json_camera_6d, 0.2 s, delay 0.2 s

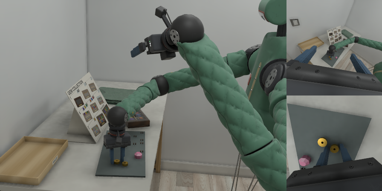R -116 287 1496, -3 95 30, -93 8 -36, 36. L 25 -137 1056, -42 13 90, 89 -14 44, 110. Base. Camera 758, 3 -95 -30
{"right": {"position": [-0.116, 0.287, 1.496], "rotation": [0.366, 0.291, -0.884, -0.930, 0.084, -0.358], "gripper": 0.036}, "left": {"position": [0.025, -0.137, 1.056], "rotation": [-0.181, -0.982, 0.062, 0.890, -0.136, 0.436], "gripper": 0.110}, "base": [0.000, 0.000, 0.000]}

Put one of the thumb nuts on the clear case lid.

{"right": {"position": [-0.116, 0.280, 1.494], "rotation": [0.366, 0.292, -0.884, -0.930, 0.086, -0.357], "gripper": 0.014}, "left": {"position": [0.025, -0.137, 1.056], "rotation": [-0.180, -0.982, 0.062, 0.890, -0.136, 0.436], "gripper": 0.110}, "base": [0.000, 0.000, 0.000]}
